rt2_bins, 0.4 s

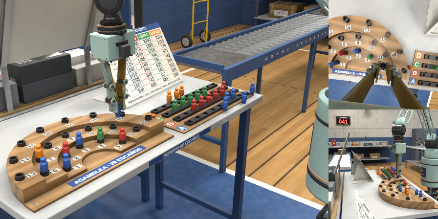R 627 505 974, -1 -2 -100, 0 -100 2, 20. Base. Camera -308 1374 1487, 59 -71 -39, -76 -64 0

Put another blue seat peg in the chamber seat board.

0 156 199 130 128 128 128 239 128 128 128
